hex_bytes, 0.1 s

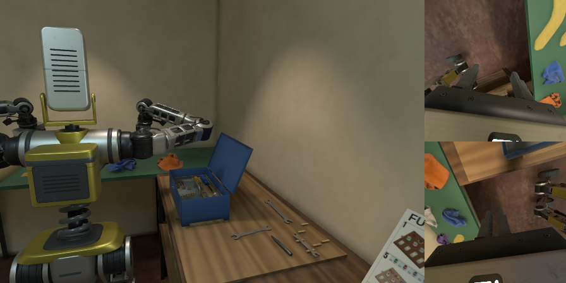R -324 294 1185, -7 97 25, 27 26 -93, 13. L -785 295 1054, -7 97 24, 25 -22 94, 70. Base. Camera 549, 0 22 98, 100 -2 0

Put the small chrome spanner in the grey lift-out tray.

800800800800800800E248008008008008008005D672D800800
